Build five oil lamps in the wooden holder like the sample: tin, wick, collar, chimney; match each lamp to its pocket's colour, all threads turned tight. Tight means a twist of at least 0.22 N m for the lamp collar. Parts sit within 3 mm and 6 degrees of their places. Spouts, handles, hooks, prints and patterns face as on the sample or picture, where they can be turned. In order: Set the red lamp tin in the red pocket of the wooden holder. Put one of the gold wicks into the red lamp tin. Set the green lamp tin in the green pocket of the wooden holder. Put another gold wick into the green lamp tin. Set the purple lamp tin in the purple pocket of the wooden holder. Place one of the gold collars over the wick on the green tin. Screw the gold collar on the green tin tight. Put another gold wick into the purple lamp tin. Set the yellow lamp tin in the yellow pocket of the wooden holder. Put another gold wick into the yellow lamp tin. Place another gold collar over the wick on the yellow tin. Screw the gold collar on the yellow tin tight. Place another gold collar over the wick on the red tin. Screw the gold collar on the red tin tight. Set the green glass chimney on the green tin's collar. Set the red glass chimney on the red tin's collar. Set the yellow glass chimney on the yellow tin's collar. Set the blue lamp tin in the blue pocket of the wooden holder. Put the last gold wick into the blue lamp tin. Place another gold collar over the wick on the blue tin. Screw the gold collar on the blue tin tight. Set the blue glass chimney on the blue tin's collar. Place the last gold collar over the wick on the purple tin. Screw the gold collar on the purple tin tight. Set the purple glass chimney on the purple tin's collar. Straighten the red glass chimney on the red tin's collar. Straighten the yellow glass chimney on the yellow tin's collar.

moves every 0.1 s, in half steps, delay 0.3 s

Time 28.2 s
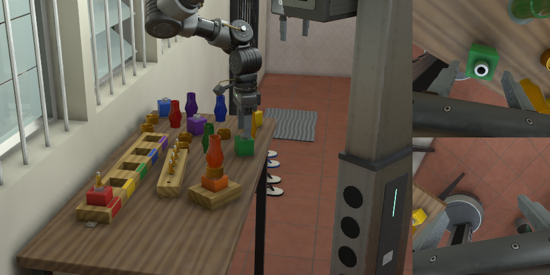C522 R583621788500600500575500566110e637526782 L531665660500600499481501598068e474575650

L500532500
L500522500
L500514500500500500475
L500508500
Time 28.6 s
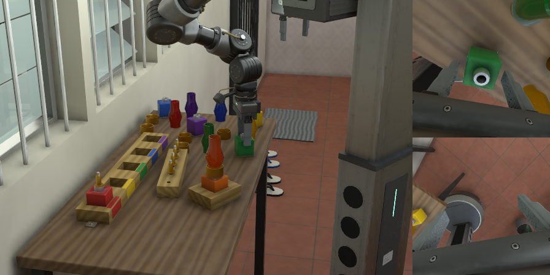C522 R583621788500600500575500566110e637526782 L531671661500600500481500598068e475578647

L500506500
hold
hold
hold
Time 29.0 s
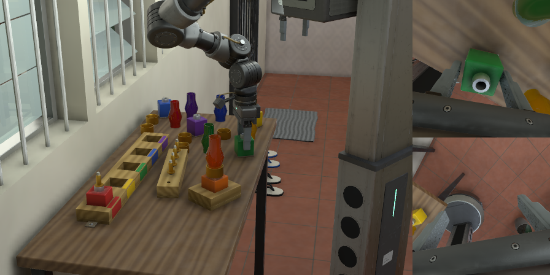C522 R583621788500600500575500566110e637526782 L531675661500600500481500598055e476580645

hold
L500484500500500500490
L496466498500498500500
L484438492500492500500
L466420483500482500500e459446502
L443422471500474500500e440436477
